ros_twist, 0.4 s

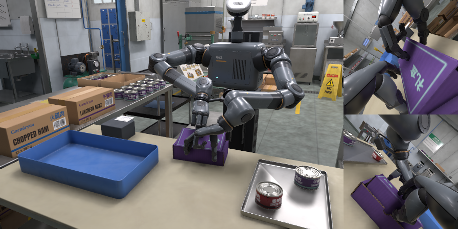R 620 56 942, 32 1 -95, 88 36 30, 38, tips 17 20 123, 26 76 125, 6 74 124, -13 40 67. L 717 105 900, 26 -11 -96, -24 95 -17, 88, tips 16 6 124, 28 -99 125, 6 -99 125, -13 -40 65. Base. Camera 1543 490 1371, -80 -50 -32, -52 85 -2

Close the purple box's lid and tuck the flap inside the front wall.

right_twist: {linear: {x: -0.009, y: -0.004, z: -0.006}, angular: {x: 0.02, y: 0.02, z: 0.01}}
right_gripper: {position: 0.042}
right_thumb: {thumb_x: -0.001, thumb_y: -0.012, thumb_z: 0.001}
right_index: {index_x: 0.000, index_y: 0.008, index_z: -0.002}
right_middle: {middle_x: 0.000, middle_y: 0.010, middle_z: 0.000}
right_ring: {ring_x: 0.000, ring_y: 0.000, ring_z: 0.000}
left_twist: {linear: {x: 0.000, y: 0.000, z: 0.000}, angular: {x: 0.00, y: 0.00, z: 0.00}}
left_gripper: {position: 0.088}
left_thumb: {thumb_x: 0.000, thumb_y: 0.000, thumb_z: 0.000}
left_index: {index_x: 0.000, index_y: 0.000, index_z: 0.000}
left_middle: {middle_x: 0.000, middle_y: 0.000, middle_z: 0.000}
left_ring: {ring_x: 0.000, ring_y: 0.000, ring_z: 0.000}
cmd_vel: {linear: {x: 0.000, y: 0.000}, angular: {z: 0.000}}
